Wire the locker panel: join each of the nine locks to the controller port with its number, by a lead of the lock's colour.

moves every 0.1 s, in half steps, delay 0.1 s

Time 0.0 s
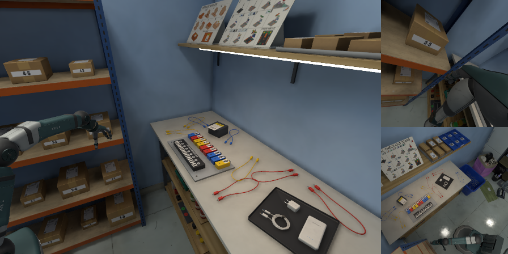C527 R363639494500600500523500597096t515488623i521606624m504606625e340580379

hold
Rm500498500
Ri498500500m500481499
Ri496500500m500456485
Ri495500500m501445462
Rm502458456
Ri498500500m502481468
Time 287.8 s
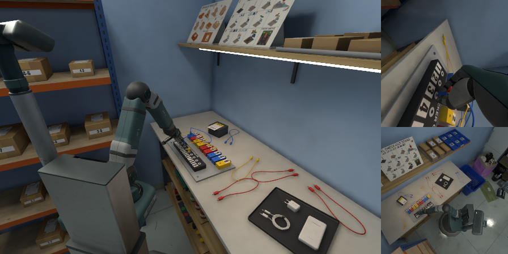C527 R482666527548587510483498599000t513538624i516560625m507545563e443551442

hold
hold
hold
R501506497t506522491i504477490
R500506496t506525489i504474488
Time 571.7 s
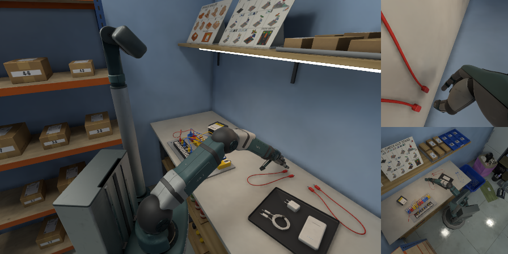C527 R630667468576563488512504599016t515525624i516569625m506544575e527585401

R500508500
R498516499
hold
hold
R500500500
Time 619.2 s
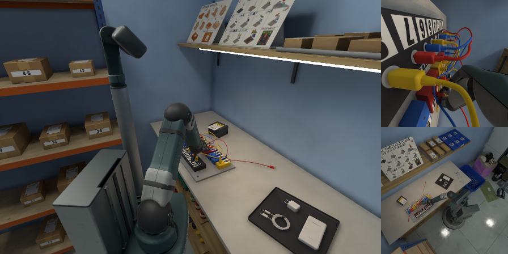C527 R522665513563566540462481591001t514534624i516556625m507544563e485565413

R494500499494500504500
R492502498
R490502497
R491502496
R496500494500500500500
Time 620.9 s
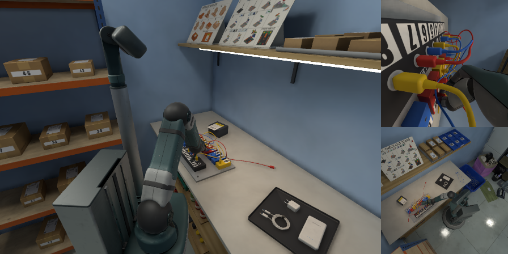C527 R521666512564566540461483590001t514534624i516556625m507544563e485564413

hold
hold
R498502499t503520493i504480492
R496502500t504527489i505474488
Ri505473487
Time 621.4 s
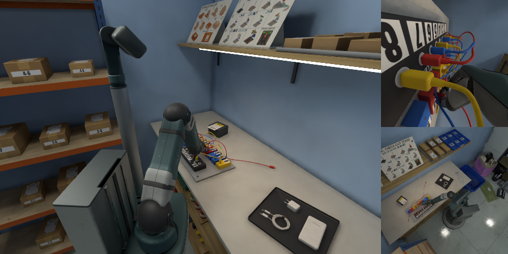C527 R521666512565563542459483590001t514534624i516556625m507544563e485565413

Rt504528488
R500504500i505473486
R500506500
R503508499t505528488i505472486
R503512499
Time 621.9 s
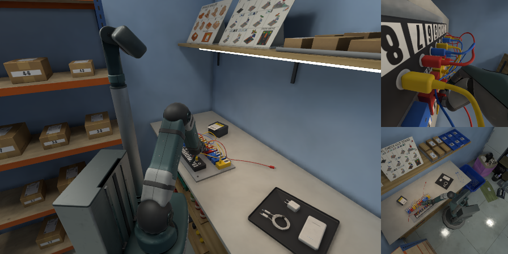C527 R520666512565563542459483589000t513535624i517556625m507544563e485565413

R503514499
R503514499
R505514498
R505514498
R505516498
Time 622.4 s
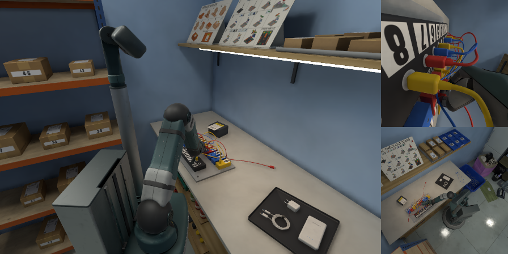C527 R520667512565563543459483589000t512535624i516556626m507544563e485566414

R505518498
hold
hold
hold
R504508500t507523491i505474488
R503504499t505511496i502487494m500500502
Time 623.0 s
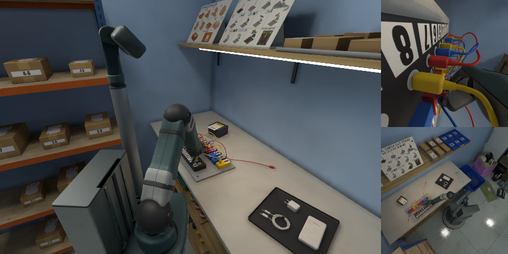C527 R520668512566562543459482589000t511536623i516557626m507544563e485566415

R502502501t504497501i500503499m500499508
R502500501t504492501i500508499m500499510
Rt504491501i499509500
R500498500t503492501i499508500m500500504
R495492496t501496500i500503500
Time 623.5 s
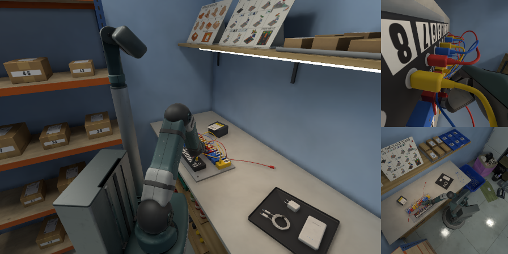C527 R521668512565563542459483590008t515530624i516564625m507543573e485566414

R492484494t500499500i500499500
R487470491500498500500
R479458488501496498500t499501500
R477446484
R477438484500498500500
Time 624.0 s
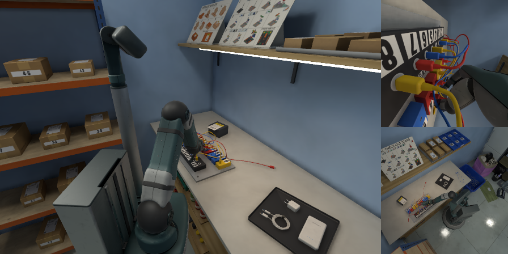C527 R518662510565562543457483589012t516527624i515566625m507543574e483561410

R480438486499498502500
R486446488500498500500
R490460493
R495476497
R496490498
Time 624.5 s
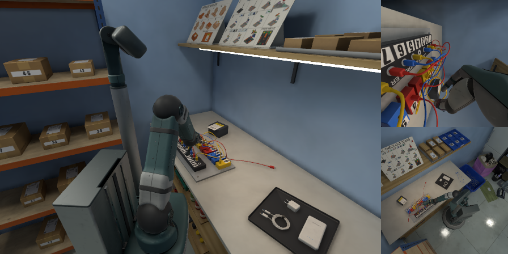C527 R513647507564562545455483588012t515528624i515566625m507543574e479553399

hold
R500500500
hold
R500498500t500497500i500503500
R505490498
R511478496497502501500
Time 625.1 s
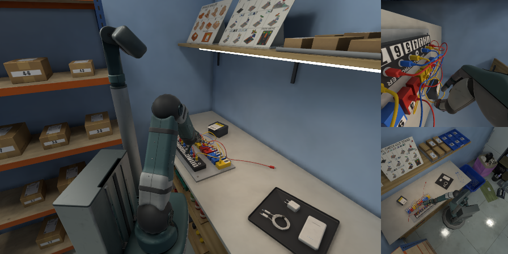C527 R512645506564562545455483588014t515527624i515567625m507543574e478552398

R523458494496506503500
R540440491496510505500
R562438483495514506500
R581442480493518505500
R594460477492520507500
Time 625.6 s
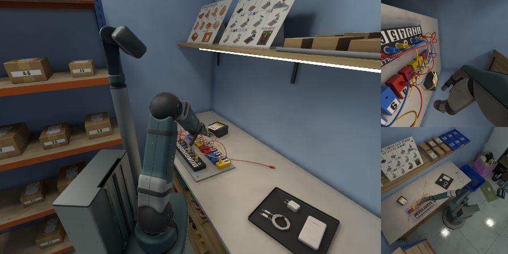C527 R523632503565567537463485592016t515525624i515569625m507543574e478548391

R601478476494522508500
R606490474495522506500
R607496472495522506500
R607502472494522508500
R607504472494520508500
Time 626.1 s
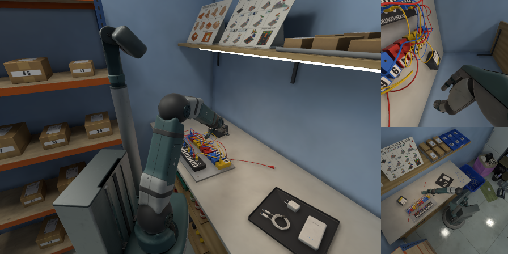C527 R548628497565573521481488598016t515525624i515569625m507543574e485549389

R607508472495520506500
R607508472495520506500
R607510472494520508500
R605512472496520509500
R605516472496518507500
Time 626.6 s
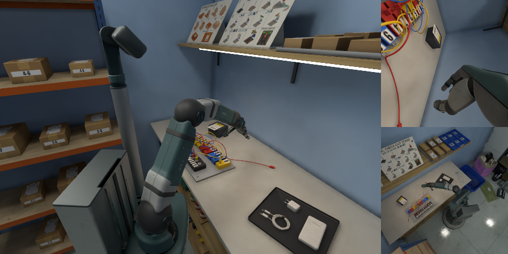C527 R579631489561579503503494600016t515525624i515569625m507543574e496555394

R605518472496518507500
R603524472496518507500
R595530475496516507500
R582542478497514505500
R567554482497510505500
